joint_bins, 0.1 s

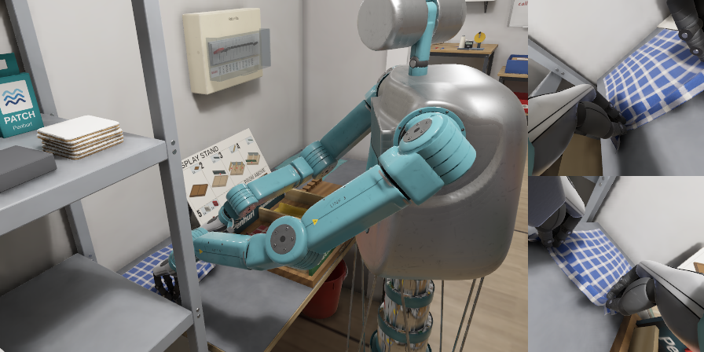R joints 46 0 -60 62 1 -73 71, 556 -29 42, 0 0 -100, 97 -25 0, 0, tips 15 40 124, 21 53 126, 5 47 125. L joints 52 7 -51 41 30 -40 16, 627 121 16, 0 0 -100, -97 26 0, 0, tips 14 -38 126, 22 -50 126, 4 -48 126. Torso joints 387. Base. Camera 214 899 742, 17 -89 -42, -99 -17 -4

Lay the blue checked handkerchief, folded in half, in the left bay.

128 128 128 128 128 128 128 0 128 128 128 128 128 128 128 128 128 128 128 128 129 128 127 129 0 128 128 128 128 128 128 128 128 128 128 128 128 128
